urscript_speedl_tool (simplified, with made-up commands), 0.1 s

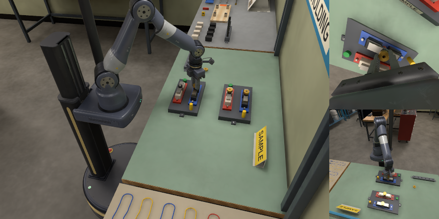R 116 875 1143, 0 100 0, 46 0 -89, 27. Base. Camera 1816, -4 67 74, 100 6 0

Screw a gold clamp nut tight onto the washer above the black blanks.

speedl(in_tool([-0.001, 0.000, 0.000, -0.01, 0.07, 0.06]), a=5)
rq_move(169)
set_base([0.000, 0.000, 0.00])
